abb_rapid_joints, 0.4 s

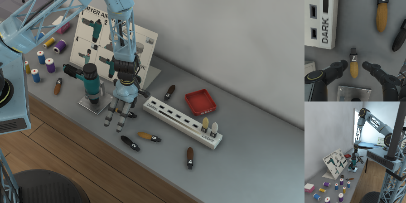R joints -7 53 7 123 -51 8 -165, 550 116 50, 0 0 -100, -69 -72 1, 35, tips 0 -30 176, 30 125 157, 0 28 178, -30 124 157. Torso joints 655. Base. Camera 342 -1031 1456, 17 63 -76, 97 -25 1
MoveAbsJ [-6.9,53.1,7.3,122.5,-50.6,7.7,-164.6], vmax, fine, tool0;
g_MoveTo 34.9;
Set_thumb [0.0,-30.3,175.9];
Set_index [30.3,124.9,156.6];
Set_middle [0.0,27.9,178.2];
Set_ring [-30.3,124.3,157.2];
Set_torso [654.8];
Set_base [0.0,0.0,0.0];

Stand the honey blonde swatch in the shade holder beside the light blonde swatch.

MoveAbsJ [-6.9,55.2,7.7,121.3,-60.1,8.1,-159.5], vmax, fine, tool0;
g_MoveTo 32.7;
Set_thumb [0.0,-28.8,175.9];
Set_middle [0.0,26.9,178.2];
Set_ring [-30.3,123.8,157.8];
Set_torso [653.8];
Set_base [0.2,0.0,0.0];
